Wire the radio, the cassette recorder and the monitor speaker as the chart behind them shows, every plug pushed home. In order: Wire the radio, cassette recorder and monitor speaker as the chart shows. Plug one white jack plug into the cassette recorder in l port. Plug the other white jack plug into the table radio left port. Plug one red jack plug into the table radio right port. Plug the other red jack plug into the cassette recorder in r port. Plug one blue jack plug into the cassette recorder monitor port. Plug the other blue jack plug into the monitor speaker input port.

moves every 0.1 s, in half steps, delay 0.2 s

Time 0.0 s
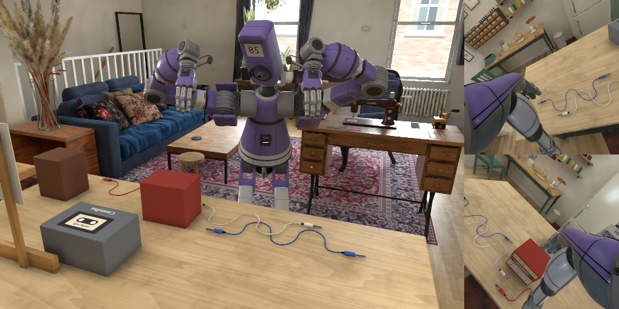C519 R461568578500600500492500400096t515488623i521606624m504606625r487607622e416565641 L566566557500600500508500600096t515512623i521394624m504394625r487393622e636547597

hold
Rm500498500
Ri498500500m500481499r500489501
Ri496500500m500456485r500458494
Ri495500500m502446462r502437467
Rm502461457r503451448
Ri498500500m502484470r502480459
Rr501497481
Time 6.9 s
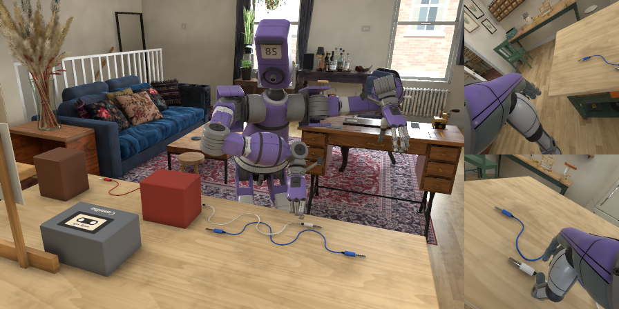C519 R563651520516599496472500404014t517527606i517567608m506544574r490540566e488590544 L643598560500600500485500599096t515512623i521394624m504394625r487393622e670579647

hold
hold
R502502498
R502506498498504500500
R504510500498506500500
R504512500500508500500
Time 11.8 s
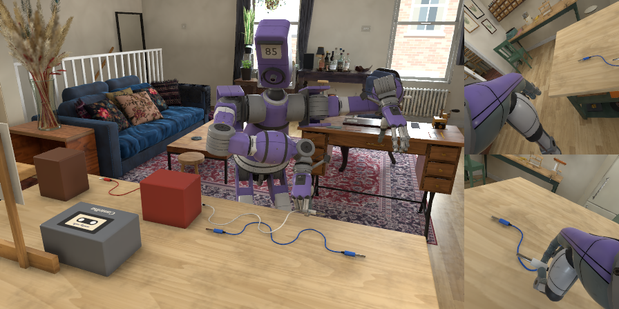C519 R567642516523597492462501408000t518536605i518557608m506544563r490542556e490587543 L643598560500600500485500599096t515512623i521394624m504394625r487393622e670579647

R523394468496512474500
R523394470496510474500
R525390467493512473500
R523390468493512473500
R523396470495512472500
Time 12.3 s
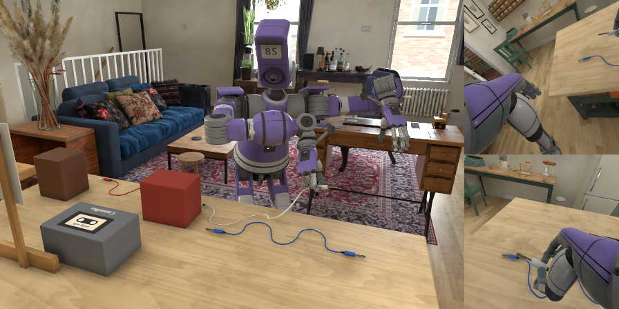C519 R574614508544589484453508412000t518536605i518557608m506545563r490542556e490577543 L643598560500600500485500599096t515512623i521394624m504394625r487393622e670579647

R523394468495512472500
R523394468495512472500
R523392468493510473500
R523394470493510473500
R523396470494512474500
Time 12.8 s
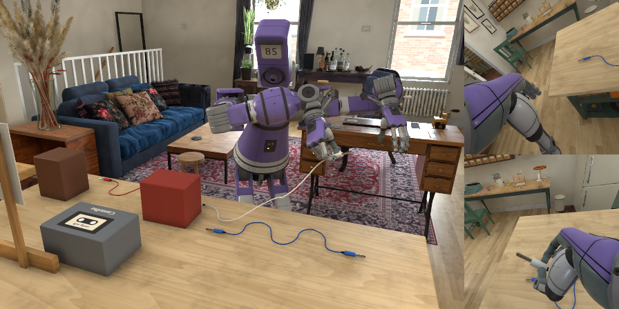C519 R581585499563574475447517417000t518536605i518557608m506545563r490542556e494567544 L643598560500600500485500599096t515512623i521394624m504394625r487393622e670579647

R515406470496514476500
R501420472496514478500
R477444474497516484500
R450474477499518492500
R426500479504520496500
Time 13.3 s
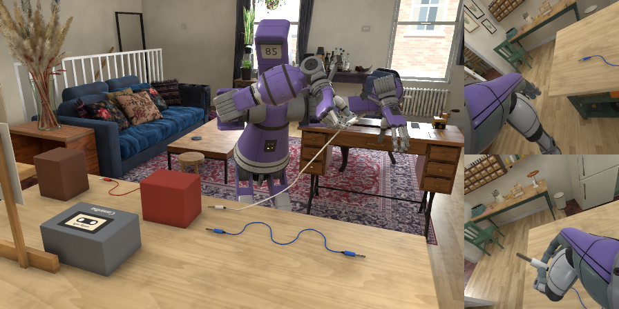C519 R584559490573558465442526423000t518536605i518557608m506545563r490542556e499559546 L643598560500600500485500599096t515512623i521394624m504394625r487393622e670579647

R410522482506520501500
R398534484507520505500
R394538484507522507500
R392540484507522507500
R394538484509522507500
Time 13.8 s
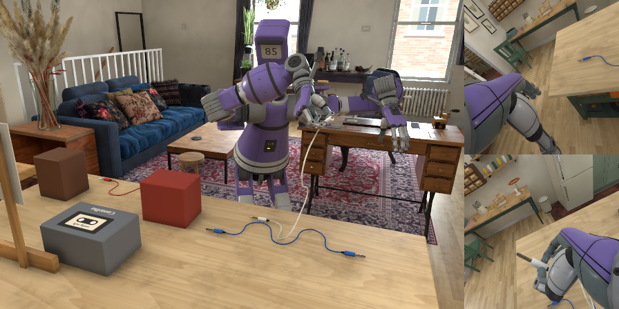C519 R561563485566559453429529436000t518536605i518557608m506545563r490542556e484562546 L643598560500600500485500599096t515512623i521394624m504394625r487393622e670579647

R392538484509522507500
R392538484509522507500
R410532486507518505500
R453518492504510504500
R488506497
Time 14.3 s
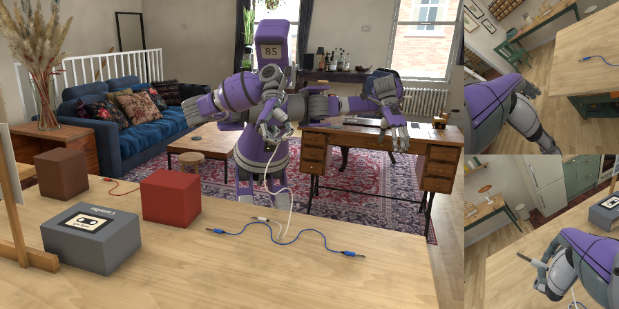C519 R532573480552566446416528454000t518536605i518557608m506545563r490542556e468567549 L643598560500600500485500599096t515512623i521394624m504394625r487393622e670579647

R502500500
hold
R498500500
R467510495502506502500
R426526487505516506500
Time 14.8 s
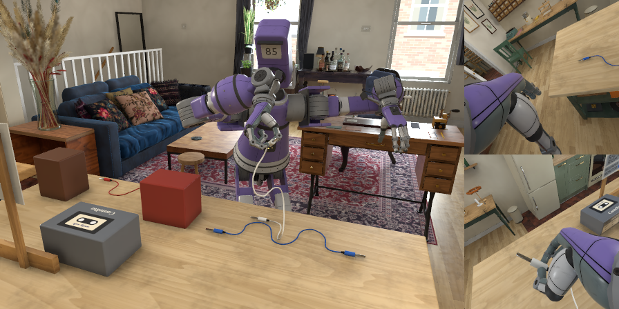C519 R529575479550568446414528456000t518536605i518557608m506545563r490542556e467567550 L643598560500600500485500599096t515512623i521394624m504394625r487393622e670579647

R398536484507522505500
R390540482509522505500
R392538484509522507500
R396536484507522507500
R392538482507522507500
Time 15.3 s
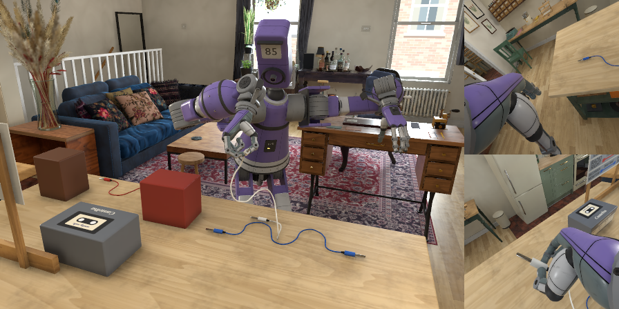C519 R506582476538572442408526471000t518536605i518557608m506545563r490542556e457571554 L643598560500600500485500599096t515512623i521394624m504394625r487393622e670579647

R390540482509522507500
R392540484509522507500
R394538484507522507500
R397538494508522503500
R400536507510520497500
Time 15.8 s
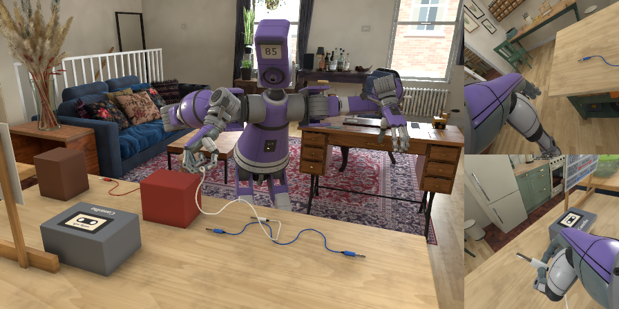C519 R477593471521579442403521492000t518536605i518557608m506545563r490542556e450575559 L643598560500600500485500599096t515512623i521394624m504394625r487393622e670579647

R405538533513514487500
R411538559514510477500
R417536574515508472500
R417536578517508470500
R417536578517508470500
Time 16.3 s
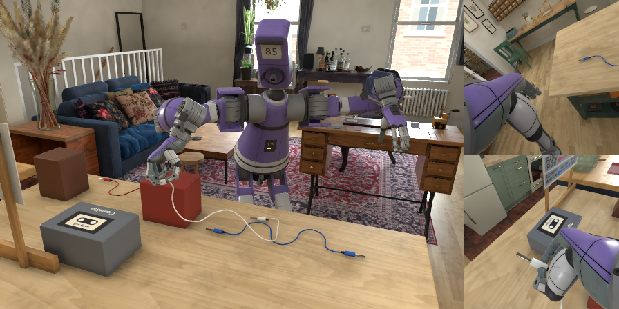C519 R452603479523582448405531509000t518536605i518557608m506545563r490542556e437578571 L643598560500600500485500599096t515512623i521394624m504394625r487393622e670579647

R417538576517508470500
R421540574517508470500
R422542572515508470500
R435554558514506477500
R446570549512506483500
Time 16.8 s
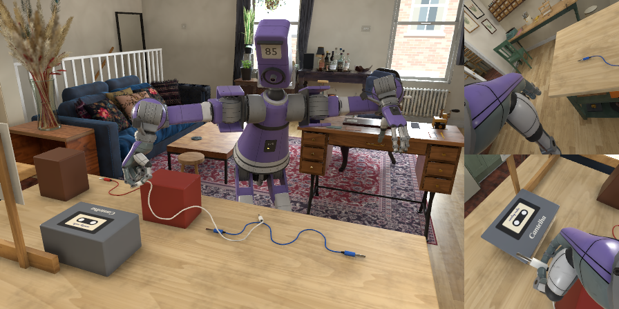C519 R430614500542581458418554522000t518536605i518557608m506545563r490542556e426580589 L643598560500600500485500599096t515512623i521394624m504394625r487393622e670579647

R467584531509504489500
R480598518503502494500
R491602507
R498598502
R502580500
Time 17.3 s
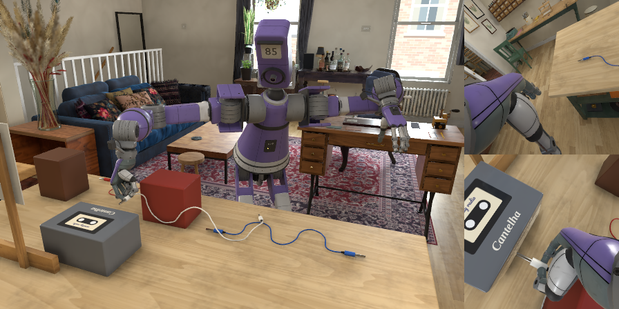C519 R420635509550578462427562529000t518536605i518557607m506545563r490542556e423583595 L643598560500600500485500599096t515512623i521394624m504394625r487393622e670579647

R500556500500500500500
R500532502
hold
R500500500
hold
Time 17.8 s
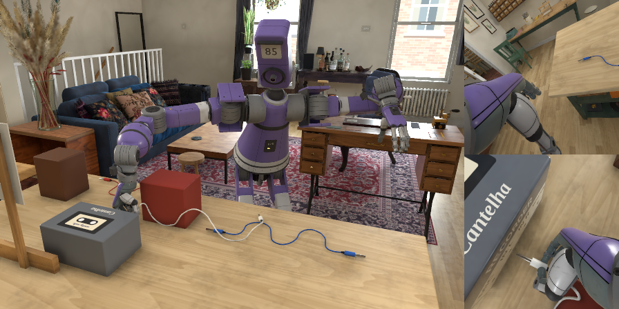C519 R420651509551578463427562529000t518536606i518557607m506545563r490542556e424585594 L643598560500600500485500599096t515512623i521394624m504394625r487393622e670579647

hold
hold
R500500498
R499500494
R497500492500502500500
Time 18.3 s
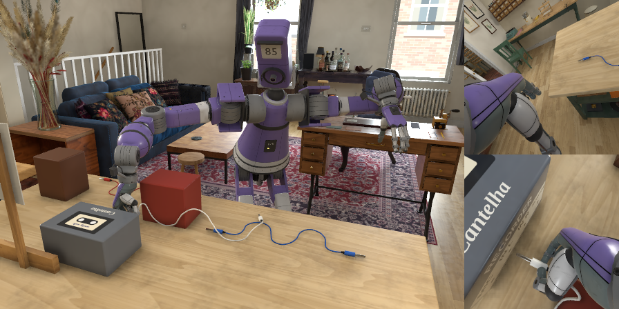C519 R420651509551578463427562529000t518536606i518557607m506545563r490542556e424585594 L643598560500600500485500599096t515512623i521394624m504394625r487393622e670579647

R497502492
R499502494
R497500494
R495500492
R497500488
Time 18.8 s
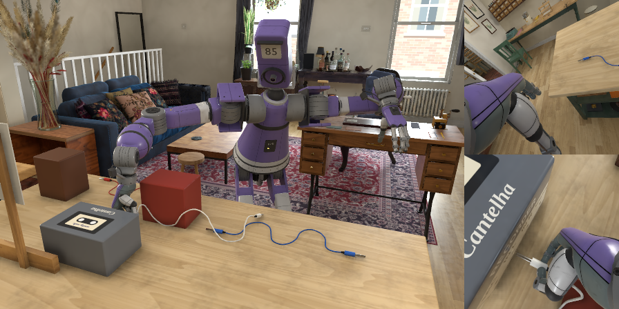C519 R420651508550578462427562530000t518536606i518557607m506545563r490542556e424586592 L643598560500600500485500599096t515512623i521394624m504394625r487393622e670579647

R497500486
R495500486
hold
R500502496
hold
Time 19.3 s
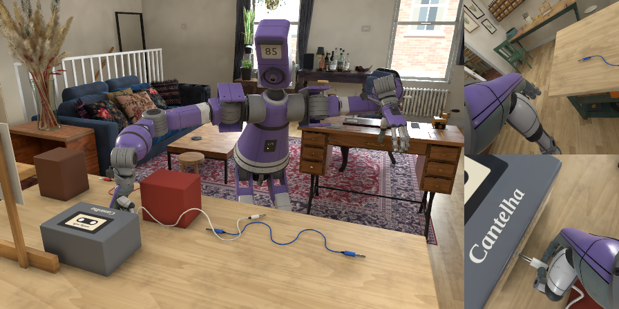C519 R418651505550578462427562529000t518536605i518557607m506545563r490542556e426587589 L643598560500600500485500599096t515512623i521394624m504394625r487393622e670579647

hold
R497500494e503494492
R495500490
R495500486
R497502484
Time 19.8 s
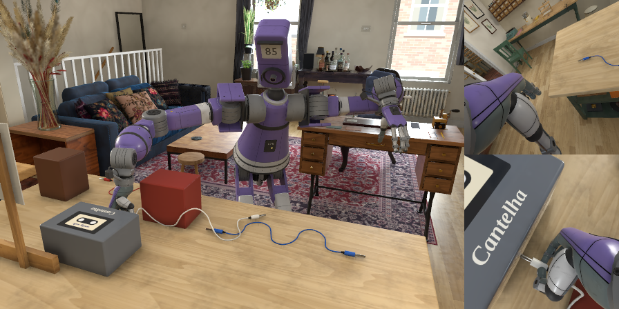C519 R418651504550578462427562529000t518536605i518557608m506545563r490542556e426586588 L643598560500600500485500599096t515512623i521394624m504394625r487393622e670578647

R496500482
R496500482
R494498480
R494500476
R493500473
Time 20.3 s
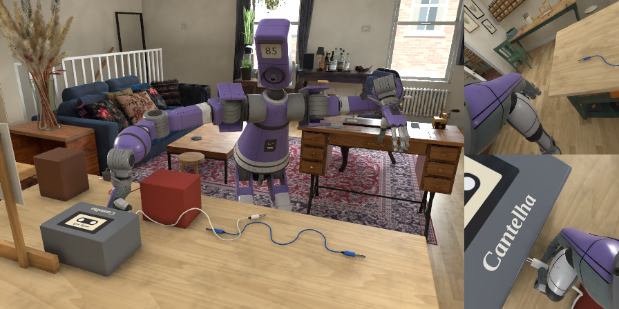C519 R417651501550578462427561530000t517536605i518557608m506545563r490542556e428587584 L643598561500600500485500599096t515512623i521394624m504394625r487393622e670578647

R494500476
R496500482
hold
hold
hold
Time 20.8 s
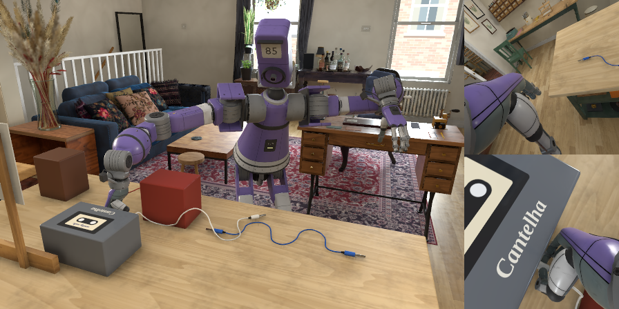C519 R416651499550578462427561530000t516536605i518557608m506545563r490542556e430588581 L643598561500600500485500599096t515512623i521394624m504394625r487393622e670578647

R499500494500500500500t502510495i502489494
R500500500t501500500i500499500
Rt500499500i500501500
Rt500499500i500501500
R502502498t500498499i500501499
R500498500t500497500i500502499
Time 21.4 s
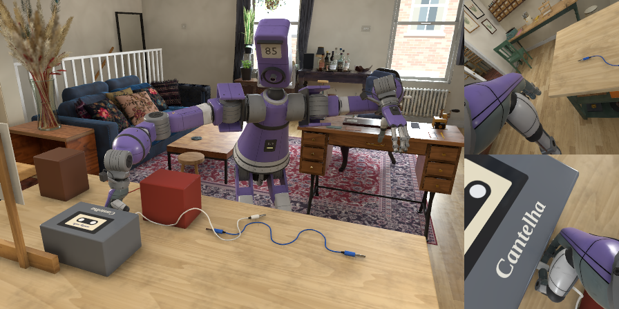C519 R416651498550578462427561530003t515535605i518559608m506545563r490542556e430588582 L643598560500600500485500599096t515512623i521394624m504394625r487393622e670578647

R491484509t501491502i499508499m500499504r500499504
R481466516500498500500i499509500m500500506r500499505
R488448521500492502500t501497500i499505500m500500506r500499505
R502436522500482504500t501500499m500500506r500499505
R522422522501472508500i500499500m500499505r500499505
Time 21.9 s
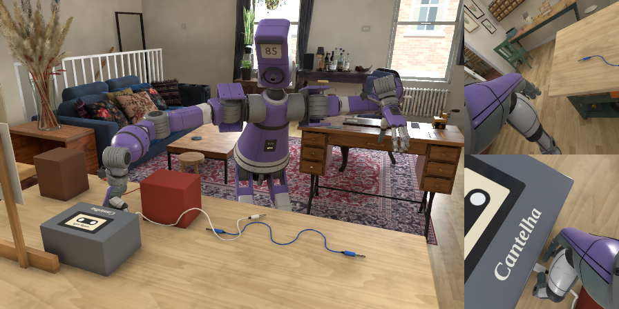C519 R414646501550578463426561529016t516526607i517568607m506544568r490541560e428586585 L643598560500600500485500599096t515512623i521394624m504394625r487393622e670578647

R534404523501462510500t501500500i500499500
R543398526501458510500
R547398526499454510500r500500501
R555414525497456510500
R567428524495456509500
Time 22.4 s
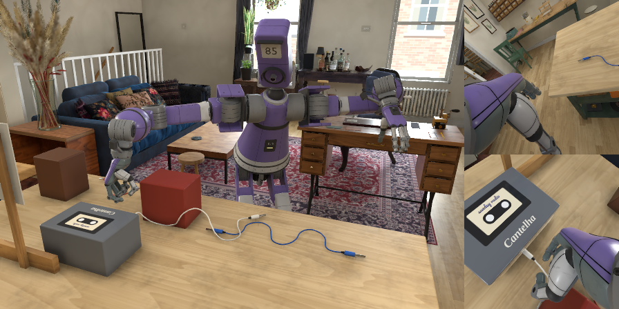C519 R421623508552582478416554505014t517526606i517568607m506543574r490540566e424580592 L643598560500600500485500599096t515512623i521394624m504394625r487393622e670578647

R580450523492456505500
R592468521488456503500
R605486522486458501500
R613496522484458500500
R614500519484458498500
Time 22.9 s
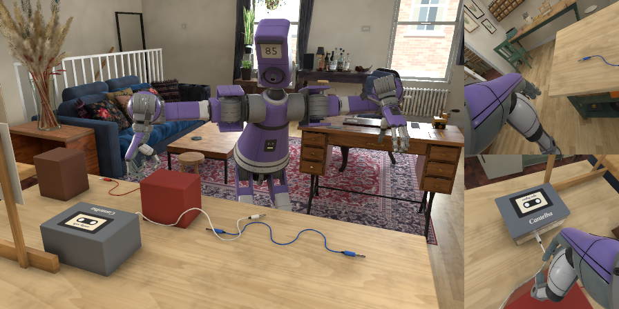C519 R442608515552585492418547467014t517526606i517567607m506543574r490540566e422578598 L643598560500600500485500599096t515512623i521394624m504394625r487393622e670578647

R614500519484458498500
R617502521482458498500
R616502519482458498500
R614500519484458498500
R614500519484458498500
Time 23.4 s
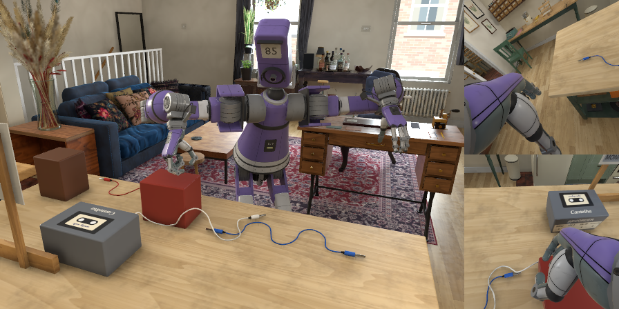C519 R469608520553585498435539435014t517526606i517567607m506543574r490540566e422578600 L643598560500600500485500599096t515512623i521394624m504394625r487393622e670578647

R614500519482458500500e513500465 Le500502500
R614502517482458500500e516498454
R609506510484460500500
R604514498486458501500
R596524479486458503500
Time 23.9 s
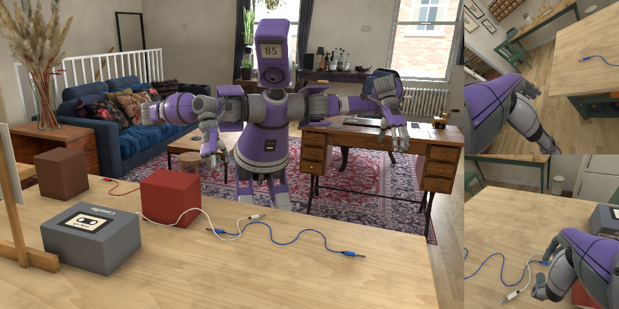C519 R503608526551586506469525408014t517526606i517567607m506543574r490540566e426579588 L643598560500600500485500599096t515512623i521394624m504394625r487393622e670579647

R591534461486458505500
R583542446485460507500e553518427
R578552434485460509500
R576554429485458509500
R576556429487458509500
